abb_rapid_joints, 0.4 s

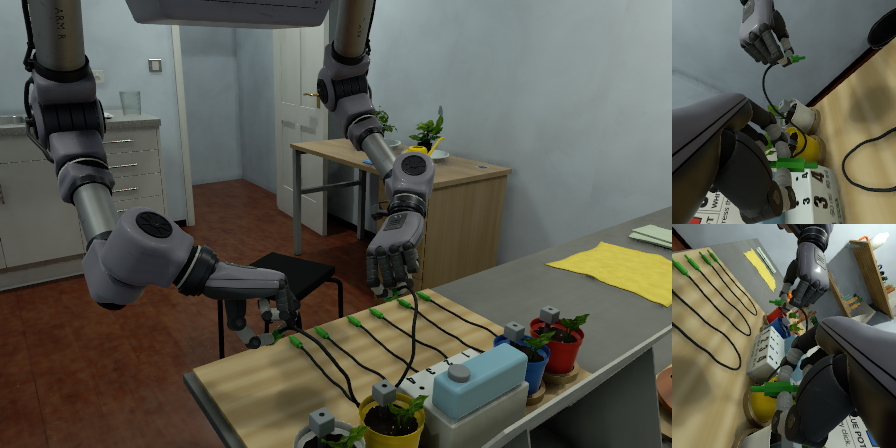R joints -39 -2 101 -115 57 54, 198 -39 170, 35 24 -90, 9 95 29, 2, tips 14 33 108, 21 54 110, 5 45 63, -12 43 56, -28 40 50. L joints -46 17 105 -98 38 58, 197 169 174, 41 -6 -91, -29 94 -19, 1, tips 13 -33 108, 21 -54 109, 5 -45 63, -12 -43 56, -28 -40 51. Torso joints 654. Base. Camera 722 -318 541, -77 54 -32, 57 82 1
T_ROB_R: MoveAbsJ [-39.1,-1.9,101.5,-114.9,56.7,54.5], vmax, fine, tool0;
T_ROB_R: g_MoveTo 1.7;
T_ROB_R: Set_thumb [13.5,32.7,108.4];
T_ROB_R: Set_index [21.5,53.9,109.6];
T_ROB_R: Set_middle [5.0,44.9,62.6];
T_ROB_R: Set_ring [-11.8,42.7,55.6];
T_ROB_R: Set_little [-27.7,40.0,50.5];
T_ROB_L: MoveAbsJ [-45.9,17.1,104.6,-98.0,37.6,57.8], vmax, fine, tool0;
T_ROB_L: g_MoveTo 1.4;
T_ROB_L: Set_thumb [13.3,-32.9,108.4];
T_ROB_L: Set_index [21.5,-53.9,109.1];
T_ROB_L: Set_middle [5.0,-44.7,62.8];
T_ROB_L: Set_ring [-11.8,-43.3,55.8];
T_ROB_L: Set_little [-27.7,-39.9,51.0];
Set_torso [653.5];
Set_base [0.0,0.0,0.0];

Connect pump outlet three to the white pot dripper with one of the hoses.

T_ROB_R: MoveAbsJ [-34.0,-3.0,93.6,-99.8,53.7,34.3], vmax, fine, tool0;
T_ROB_R: g_MoveTo 0.1;
T_ROB_R: Set_thumb [16.3,39.7,105.3];
T_ROB_R: Set_index [20.5,47.4,105.9];
T_ROB_R: Set_middle [5.0,44.1,63.2];
T_ROB_R: Set_ring [-11.6,42.0,56.3];
T_ROB_R: Set_little [-27.5,39.9,50.7];
T_ROB_L: MoveAbsJ [-42.0,11.8,98.3,-80.5,35.3,30.7], vmax, fine, tool0;
T_ROB_L: g_MoveTo 0.0;
T_ROB_L: Set_thumb [17.9,-44.9,102.8];
T_ROB_L: Set_index [20.5,-43.0,102.5];
T_ROB_L: Set_middle [5.0,-44.4,62.9];
T_ROB_L: Set_ring [-11.7,-43.4,55.8];
T_ROB_L: Set_little [-27.5,-40.0,50.9];
